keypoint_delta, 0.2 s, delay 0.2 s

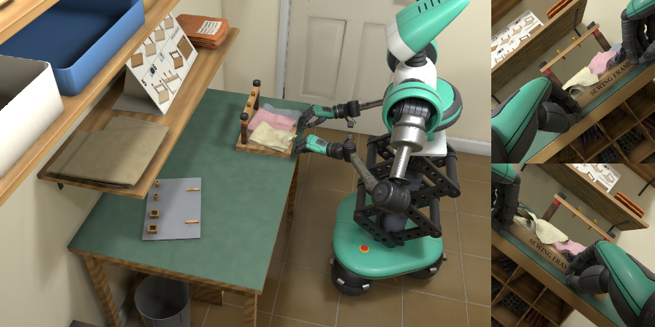R 268 1265 1631, -65 76 -2, -76 -65 -1, 0, tips 15 44 124, 21 54 125, 4 50 125, -12 51 122, -28 53 110. L 234 1267 1473, -57 76 29, 67 65 -36, 0, tips 14 -42 124, 22 -51 126, 4 -50 125, -13 -51 122, -28 -53 109. Base. Camera 1286, 0 67 74, 100 0 0

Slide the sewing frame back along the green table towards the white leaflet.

R487503503t500504499i499497499m501500500r500500500l500500500 L486503505t501497499i500503499m500501499r500499500l500500500 B500500500
